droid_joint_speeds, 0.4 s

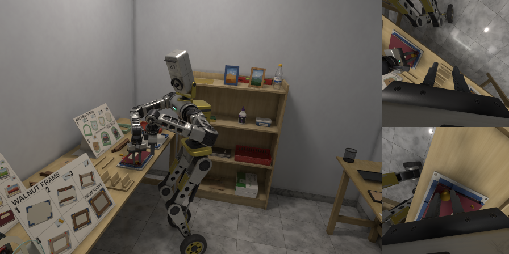R joints 74 -6 -91 78 -105 87 -14, 381 112 47, 0 0 -100, 99 14 0, 24. L joints 77 86 -60 110 110 -103 17, 338 368 238, -5 -26 -97, 19 95 -26, 36. Torso joints 399. Base. Camera 611 1634 846, -34 -88 -34, -94 34 6

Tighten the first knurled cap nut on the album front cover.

[-0.11, -0.01, 0.12, -0.01, -0.14, 0.12, 2.02, 1.00, 0.00, 0.00, 0.00, 0.00, 0.00, 0.00, 0.00, 0.67, 0.000, 0.000, 0.000, 0.000]
